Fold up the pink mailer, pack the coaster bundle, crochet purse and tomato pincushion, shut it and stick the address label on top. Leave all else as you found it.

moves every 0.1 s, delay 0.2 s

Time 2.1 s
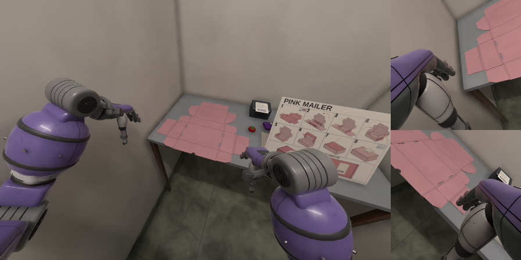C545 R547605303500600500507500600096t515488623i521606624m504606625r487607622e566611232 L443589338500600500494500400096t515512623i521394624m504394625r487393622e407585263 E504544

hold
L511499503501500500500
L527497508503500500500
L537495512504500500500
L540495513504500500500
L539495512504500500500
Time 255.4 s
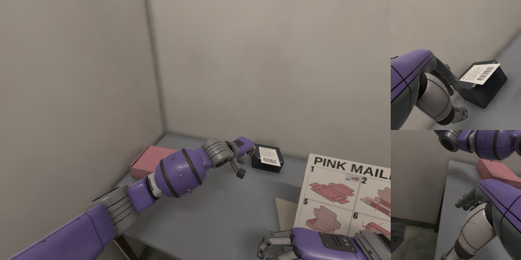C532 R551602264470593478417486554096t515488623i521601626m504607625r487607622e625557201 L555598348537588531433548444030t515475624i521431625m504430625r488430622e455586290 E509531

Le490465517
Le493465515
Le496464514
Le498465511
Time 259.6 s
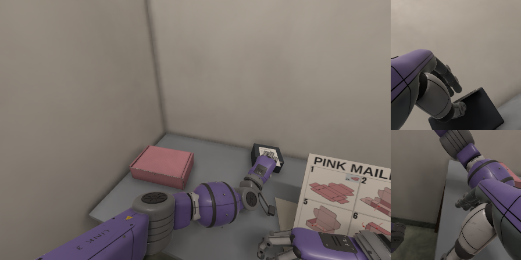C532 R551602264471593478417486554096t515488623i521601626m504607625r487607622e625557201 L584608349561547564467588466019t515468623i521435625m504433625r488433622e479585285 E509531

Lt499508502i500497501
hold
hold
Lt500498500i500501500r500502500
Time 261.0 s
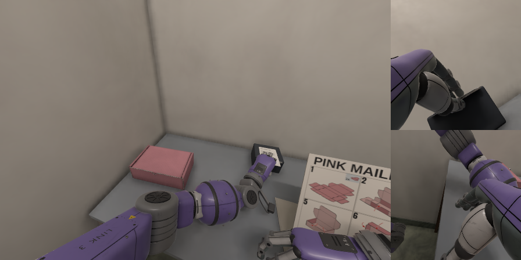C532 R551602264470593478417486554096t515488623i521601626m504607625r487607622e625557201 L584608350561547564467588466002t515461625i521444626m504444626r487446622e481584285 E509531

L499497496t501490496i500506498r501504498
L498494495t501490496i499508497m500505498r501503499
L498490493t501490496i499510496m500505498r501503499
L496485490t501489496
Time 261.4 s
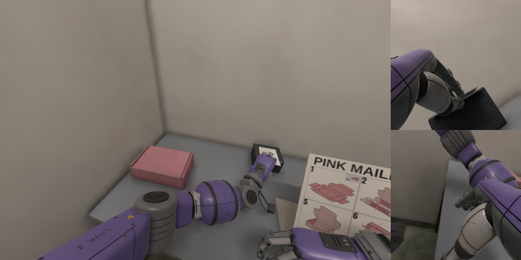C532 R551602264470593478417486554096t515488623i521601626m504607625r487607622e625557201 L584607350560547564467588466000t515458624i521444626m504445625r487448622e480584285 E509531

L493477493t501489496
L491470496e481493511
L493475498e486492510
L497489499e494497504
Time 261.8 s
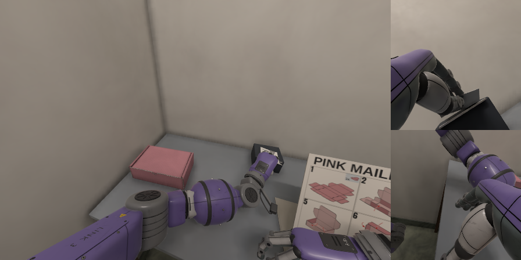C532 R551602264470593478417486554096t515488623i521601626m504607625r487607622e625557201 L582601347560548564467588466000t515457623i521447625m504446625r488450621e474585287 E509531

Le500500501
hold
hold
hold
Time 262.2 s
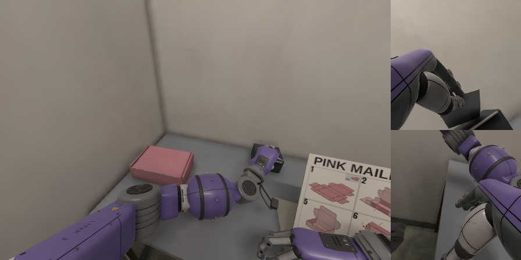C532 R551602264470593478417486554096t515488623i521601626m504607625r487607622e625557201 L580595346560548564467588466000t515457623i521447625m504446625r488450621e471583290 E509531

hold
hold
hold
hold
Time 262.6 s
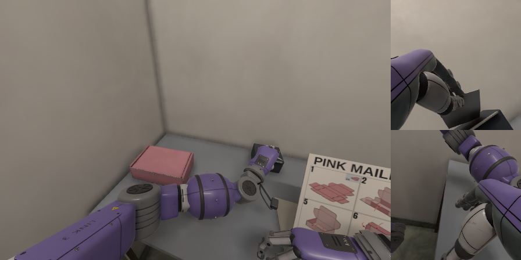C532 R551602264470593478417486554096t515488623i521601626m504607625r487607622e625557201 L580595346561547564467588466000t515457623i521447625m504446625r488450621e471583290 E509531

hold
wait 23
Lt502490496m500505498
hold
hold
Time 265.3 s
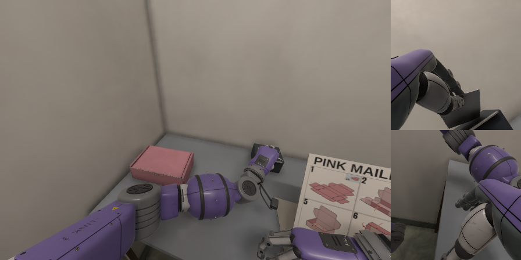C532 R551602264470593478417486554096t515488623i521601626m504607625r487607622e625557201 L580595346561547564467588466000t515457623i521447625m504446625r488450621e471583290 E509531

hold
hold
hold
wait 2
Rt500506502i500501500m500498500r500498500 L491483503
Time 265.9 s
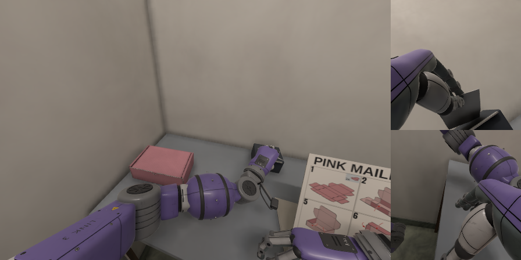C532 R551602264470593478417486554096t515488623i521601626m504607625r487607622e625557201 L580595346561547564467588466000t515458623i521447625m504447625r488450621e471583290 E509531

Rt500512502i500496500m500492500r500493500 L480469508
Rt500515501i500491500m500488500r500489500 L469473516e469486514
Rt500511500i500490500m500488500r500489500 L464483522e466487511
Rt500508499i500491499m500488500r500489500 L462487524500501499500e466489508
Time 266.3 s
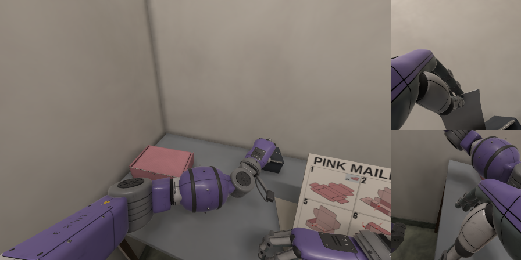C532 R551602264470593478417486554089t515496625i521598626m504602625r487602622e625557201 L574586349561547564467588466000t515458623i521447625m504447625r488450621e466581292 E509531

R499500502t500510500i500490500m500488500r500489500 L462488524e467490505
R493501509500503499500t500506500i500490500m500488500r500489500e502499511 L465492520
R487501517500506498500t500506500i500495500m500495500r500496500e498516517 L471496514
R483501522501507498500t500500499i500501500m501500500r500495500e492534519 L473498512
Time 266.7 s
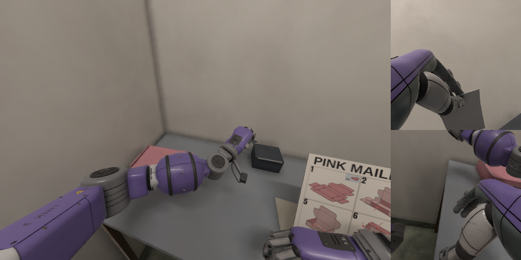C532 R551602265470593478417487555061t515509625i521585626m504586625r487587622e625557202 L558581359561547564468588466000t515458623i521447625m504447625r488450621e451575296 E509531

R479501528501509498500t500513498i500495499m500497499e486543526 L468498513
R475501534501511497500t500501500i500498500m500498500 L461499515500499500500
R472501538501512496500t500510499i500493499m500495499 L456499517
R472500538501513496500t500495501i500501500m500500501 L456498517500499500500e471499492
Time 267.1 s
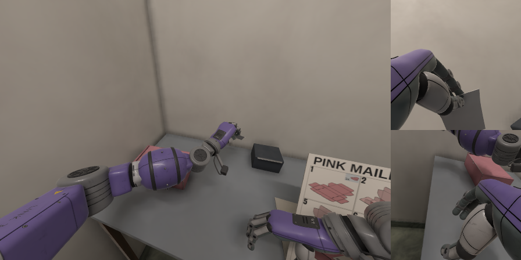C532 R543603276471594482424489564049t515517624i521580625m504581625r487581622e622569211 L544580365561547564468588466000t515458623i521447625m504447625r488450621e440574296 E509531

R473500538502513497500 L455499517e473499491
R473501538502513497500 L455498517500499500500e476502489
R478501532501511497500t500498500 L463499514500499500500e482504489
R484500524501509497500 L472500510500499500500
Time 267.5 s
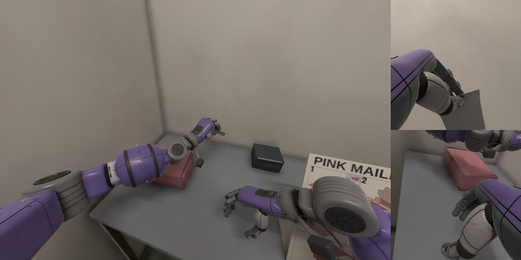C532 R530603293474596489437492577050t515514624i521579625m504580626r487581622e611585230 L524579372560547565468588466000t515458623i521447625m504447625r488450621e427574292 E509531

R491500514 L483500506500499500500
R497500505501502499500
hold
hold
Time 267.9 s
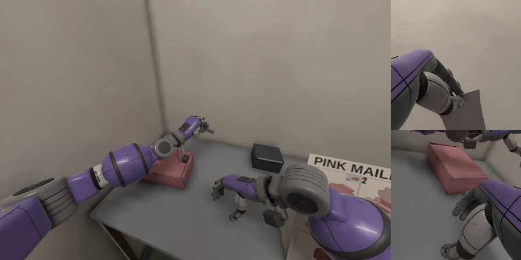C532 R524603302476597492446494584052t515514624i521580625m504581626r487581622e601590242 L514579376559547565468588465000t515458623i521447625m504447625r488450621e422575288 E509531

hold
Le504509497
Le508519492
Le510520491
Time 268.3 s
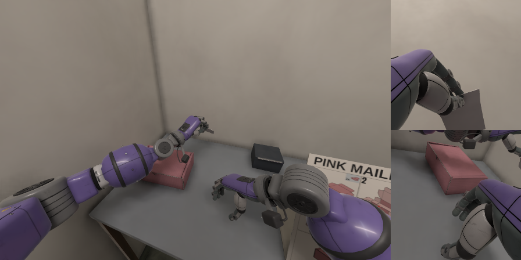C532 R524603302476597493446493584052t515514624i521580625m504581626r487581622e601590242 L514579376559547566468588465000t515458623i521447625m504447625r488450621e421575288 E509531

Le508516493
hold
Le505508496
hold
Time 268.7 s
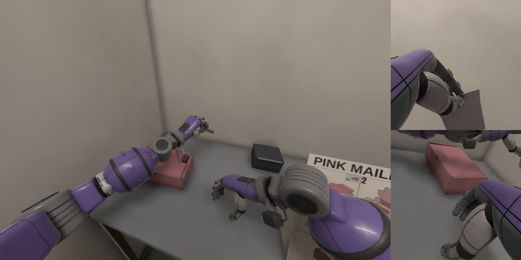C532 R524603302476597493446493584052t515514624i521580625m504581626r487581622e601590242 L514579376559547565468588465000t515458623i521447625m504447625r488450621e425583285 E509531

Le505507497
hold
hold
Le503504498
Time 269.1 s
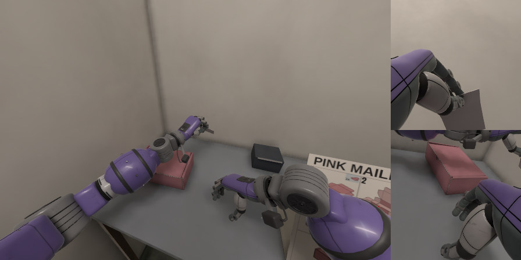C532 R524603302476597493446493584052t515514624i521580625m504581626r487581622e601590242 L514579376559547565469588465000t515458623i521447625m504447625r488450621e427586283 E509531

hold
hold
hold
Le503504498
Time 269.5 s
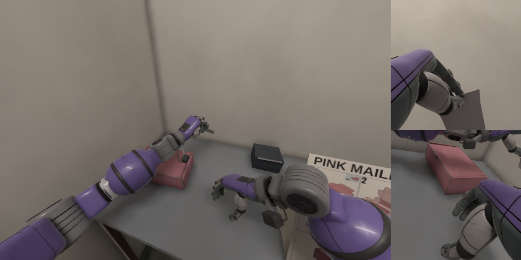C532 R524603302476597493446493584052t515514624i521580625m504581626r487581622e601590242 L514579376559547565468588465000t515458623i521447625m504447625r488450621e428587283 E509531

hold
hold
Le503504498
hold
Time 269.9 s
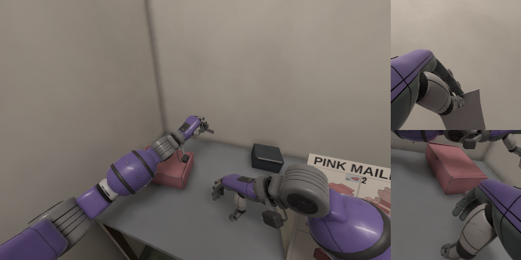C532 R524603302476597493446493584052t515514624i521580625m504581626r487581622e601590242 L514578376559547565469588465000t515458623i521447625m504447625r488450621e428588282 E509531

hold
Le503502499
hold
hold
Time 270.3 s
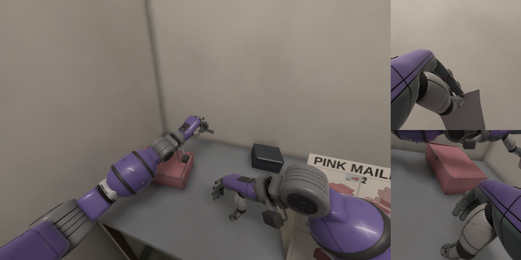C532 R524603302476597493446493584052t515514624i521580625m504581626r487581622e601590242 L514579376559547565468588465000t515458623i521447625m504447625r488450621e429589282 E509531

hold
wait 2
Le503503498
Le505506497
Lt502490497i499509497e507507497
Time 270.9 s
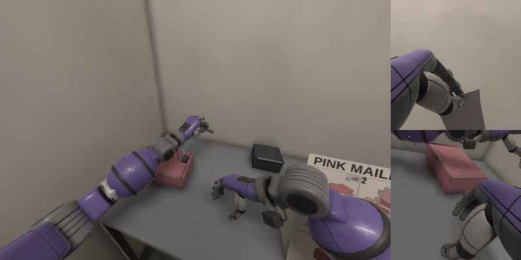C532 R524603302476597493446493584052t515514624i521580625m504581626r487581622e601590242 L514579376559547565468588465000t515458623i521447625m504447625r488450621e430589281 E509531

Le509508496
Le513511494
Le518514492
Le524516490
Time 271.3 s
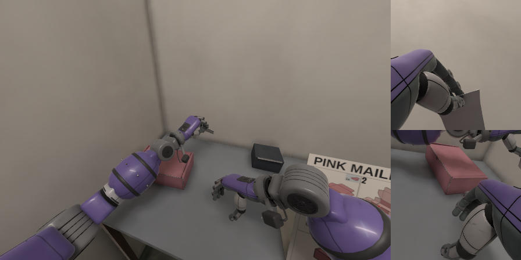C532 R524603302476597493446493584052t515514624i521580625m504581626r487581622e601590242 L514578376559547565469588465000t515458624i521447625m504447625r488450621e432592280 E509531

Le530517489
Le529514490
hold
hold
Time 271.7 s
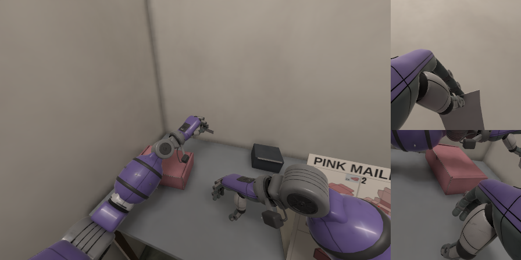C532 R524603302476597493446493584052t515514624i521580625m504581626r487581622e601590242 L514579376559547565468588465000t515458624i521447625m504447625r488450621e442599276 E509531

L483503492500498498500
R497500502 L468505484499496497500
R483498511500504499500 L462506480499496496500e481515472
R468495522499509498500 L463505480499496496500e481513472
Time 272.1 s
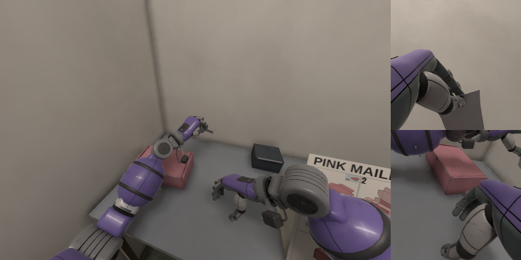C532 R524603302476597493446493584052t515514624i521580625m504581626r487581622e601590242 L511579375559546566470589465000t515458624i521447625m504447625r488450621e444602272 E509531

R460494528499511498500 L462506481499496496500
R460493528499510498500 L463505481499496496500
R465493530499508497500 L464505480499496496500
R471493535498505496500 L463505480499496496500
